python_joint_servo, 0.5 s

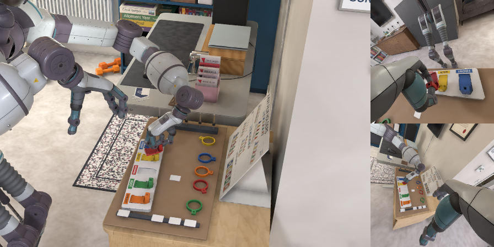R joints 83 91 -29 130 111 -75 -1, 477 -341 524, 0 0 -100, 72 70 0, 119, tips 21 -14 152, 30 130 154, 6 130 155. L joints 93 39 -88 91 -73 88 78, 609 135 90, 1 6 -100, 88 47 4, 2, tips 24 -41 132, 27 -72 135, 9 -55 80. Torso joints 467. Camera 740 -1412 1230, -2 84 -55, 100 4 3
right.servo_j([1.440, 1.585, -0.507, 2.267, 1.933, -1.305, -0.019])
right.gripper.move(0.119)
right.move_thumb(0.021, -0.014, 0.152)
right.move_index(0.030, 0.130, 0.154)
right.move_middle(0.006, 0.130, 0.155)
left.servo_j([1.625, 0.676, -1.533, 1.584, -1.274, 1.539, 1.369])
left.gripper.move(0.002)
left.move_thumb(0.024, -0.041, 0.132)
left.move_index(0.027, -0.072, 0.135)
left.move_middle(0.009, -0.055, 0.080)
torso.move(0.467)

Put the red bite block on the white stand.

right.servo_j([1.440, 1.586, -0.507, 2.268, 1.933, -1.301, -0.018])
left.servo_j([1.638, 0.470, -1.621, 1.557, -1.396, 1.664, 1.178])
left.gripper.move(0.000)
left.move_thumb(0.025, -0.046, 0.130)
left.move_index(0.028, -0.066, 0.133)
